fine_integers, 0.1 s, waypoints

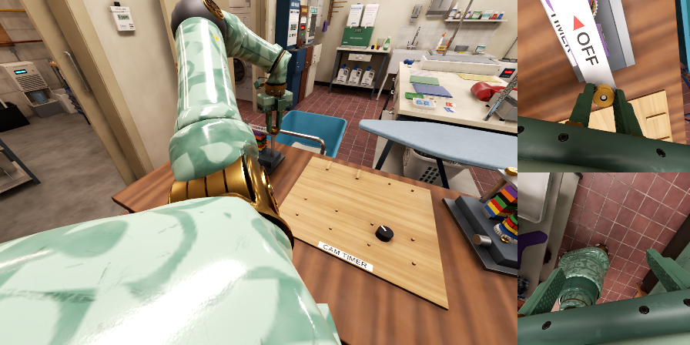R 444 -280 175, 0 0 -100, 0 -100 0, 110. L 226 724 167, 1 0 -100, 94 34 1, 27. Base. Head 83 38. Camera 96 86 476, 9 78 -62, 99 -12 0
44437,-28030,17482,31409,7,-5,11000,22622,72412,16679,17988,25707,99,2688,0,0,0,14523,6705

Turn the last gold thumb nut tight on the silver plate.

44446,-28101,17414,31410,11,-8,11000,22628,72356,16734,24127,20097,194,0,-28,3,-6,14350,6718
